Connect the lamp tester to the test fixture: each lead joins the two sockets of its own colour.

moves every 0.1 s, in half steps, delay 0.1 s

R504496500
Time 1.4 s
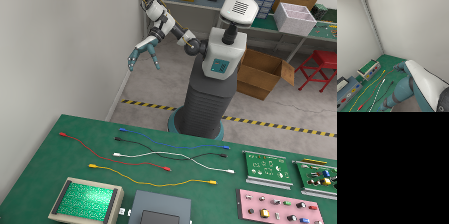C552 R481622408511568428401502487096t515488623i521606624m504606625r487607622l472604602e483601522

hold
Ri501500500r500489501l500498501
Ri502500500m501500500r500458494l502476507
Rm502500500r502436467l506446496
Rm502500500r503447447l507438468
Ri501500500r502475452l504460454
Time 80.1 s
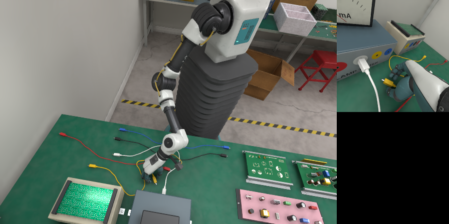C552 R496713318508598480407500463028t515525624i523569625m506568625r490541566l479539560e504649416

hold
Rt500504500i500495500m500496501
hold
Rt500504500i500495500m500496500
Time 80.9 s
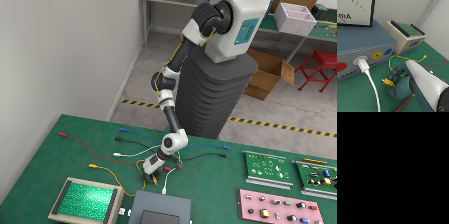C552 R496713318508598480407500462015t515531624i523560626m507562625r490541566l479539560e504649416

Rm500495500
Rt500501500i500498499m499500500
R502498502t502519493i498489495m499493496r500500498l500500499
R502486502500504500500t505537481i496480490m499484491r500500497l501500497
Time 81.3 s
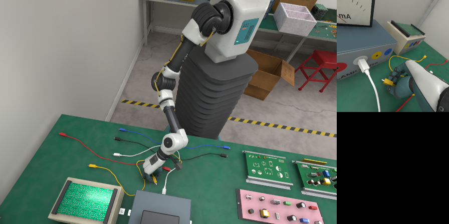C552 R496713318508598480407500462012t515532625i524558626m506559625r490541566l479539560e504649416

R502468502500510500500t507548470i494474487m499478487
R503448504500518500500t506540477i495478489m498481490r500500497
R506440511502526500500t505533484i495482492m497484492r500500497l501500497
R510442521502534502500t507531484
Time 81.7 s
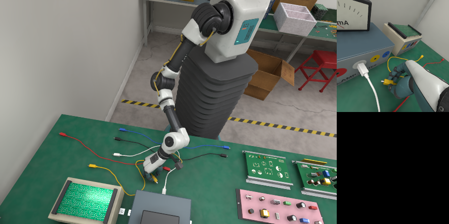C552 R496707318507598479405500470006t513537623i525556625m507559625r490540563l479539557e502648415

R515448526504540501500i495481491m498482491r500500497
R518456529504542501500t507537480i494478490m501481490r500500497l500500498
R518462531504544501500t507540478i492477490m502480490l500500498
R516474532502544502500i491478490r500501497
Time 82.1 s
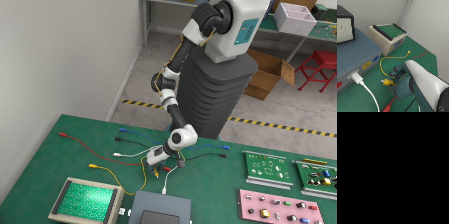C552 R498697324501598480400500496006t514536623i526556625m506558624r490540559l479539554e505649413

R516484532502544500500t507537480m498480490l500501498
R515492526502542500500t506533484i493480491m499482491
R512496520504540501500t505528488i494483493m499485493r500501498
R509502504502532502500t504520493i494487496m498488495l500501499
